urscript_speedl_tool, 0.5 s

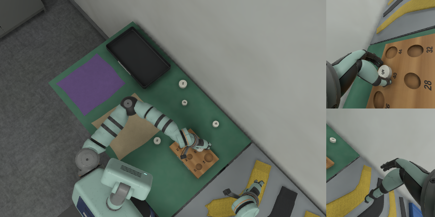R 357 1280 84, 0 100 1, 77 0 64, 81, tips 13 -10 103, 18 89 104, 3 90 105. L 199 1509 302, 0 100 0, -100 0 -3, 46, tips 13 -9 105, 18 -68 105, 4 -68 105. Base. Camera 1555, 1 95 32, 100 -1 0

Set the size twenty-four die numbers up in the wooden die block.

speedl(in_tool([0.000, 0.000, 0.000, 0.00, 0.00, 0.00]), a=5) # right
rq_move(0) # right
set_thumb([0.000, 0.000, 0.000]) # right
set_index([0.000, 0.000, 0.000]) # right
set_middle([0.000, 0.000, 0.000]) # right
speedl(in_tool([-0.007, 0.010, -0.036, 0.00, 0.00, 0.00]), a=5) # left
rq_move(111) # left
set_thumb([0.000, -0.003, 0.000]) # left
set_index([0.000, 0.004, 0.000]) # left
set_middle([0.000, 0.000, 0.000]) # left
set_base([0.000, 0.000, 0.000])
